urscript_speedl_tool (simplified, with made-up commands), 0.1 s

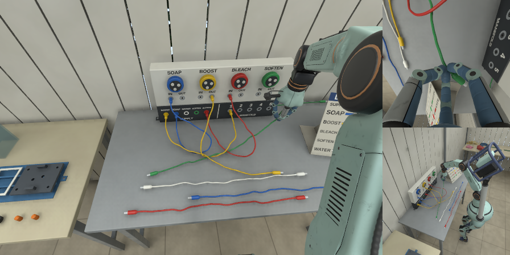R 366 503 500, 3 100 2, 44 -3 90, 0, tips 0 -7 147, 11 4 148, -5 2 147. Base. Head -6 49. Camera 676, 0 75 66, 100 0 0

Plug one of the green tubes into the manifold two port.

speedl(in_tool([0.089, -0.003, -0.116, -0.03, 0.02, -0.71]), a=5)
rq_move(244)
set_thumb([0.000, 0.000, 0.000])
set_index([0.000, 0.000, 0.000])
set_middle([0.000, 0.000, 0.000])
set_base([0.000, 0.000, 0.00])
set_head([0.00, 0.00])
